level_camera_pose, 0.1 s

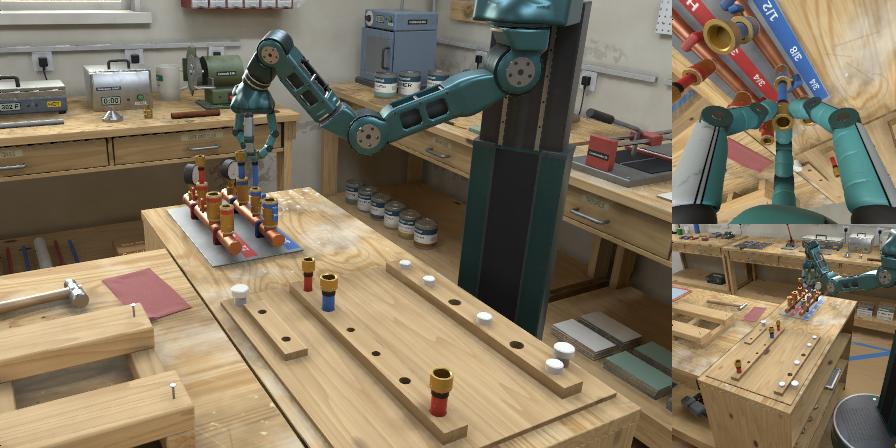R -172 398 1422, 3 100 -5, 80 -5 -60, 13, tips 0 -16 151, 12 7 151, -13 8 152. Base. Camera 594, 1 37 93, 100 -3 0
R457600605503600495580495440013t500500500i500500500m500500500 B500500500

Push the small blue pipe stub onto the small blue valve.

R457602605503600495580495440034t499529482i460482465m542477457
